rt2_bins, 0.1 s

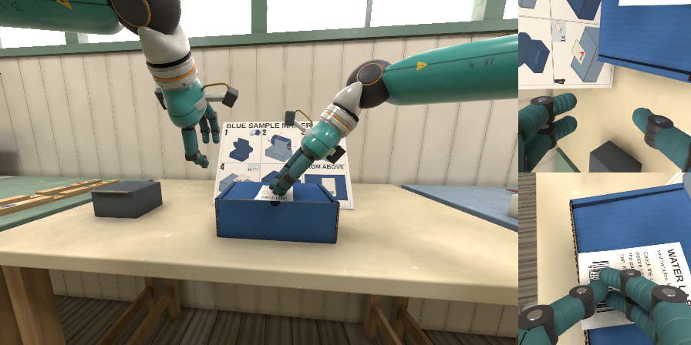R 550 2 906, 11 61 -78, 99 -15 2, 0, tips 0 -5 145, 12 3 146, -12 8 146. L 564 154 982, 71 2 -70, -70 -2 -71, 49, tips 0 34 145, 12 -33 147, -12 -33 147. Base. Camera 192 9 999, 98 9 -17, 9 -100 0

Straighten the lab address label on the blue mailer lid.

0 128 128 128 128 128 128 255 128 128 128 128 128 128 128 128 128 128 128 128 128 128 128 154 128 128 128 128 128 128 128 128 128 128 128 128
